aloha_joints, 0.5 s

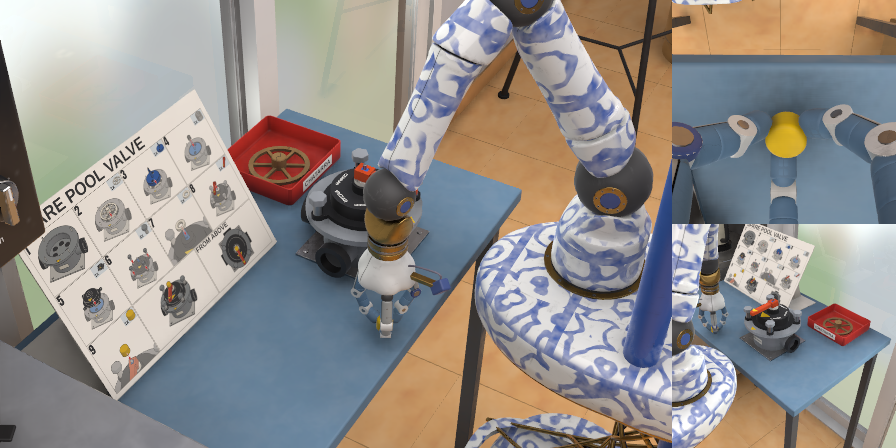R joints -13 25 32 131 -27 30 7, 315 222 27, 0 -1 -100, 52 85 -1, 20, tips 0 -17 145, 17 10 145, -15 8 145. Torso joints 491. Base. Camera -188 1262 1195, 38 -66 -64, -87 -49 0
[-0.227, 0.440, 0.554, 2.285, -0.470, 0.528, 0.128, 0.14, 0.000, -0.017, 0.145, 0.017, 0.010, 0.145, -0.015, 0.008, 0.145, 0.491, 0.000, 0.000, 0.000]

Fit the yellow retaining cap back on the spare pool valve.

[0.057, 0.191, 0.713, 2.211, -0.179, 0.799, -0.251, 0.03, 0.000, -0.006, 0.140, 0.002, 0.001, 0.138, -0.001, 0.000, 0.137, 0.491, 0.000, 0.000, 0.000]
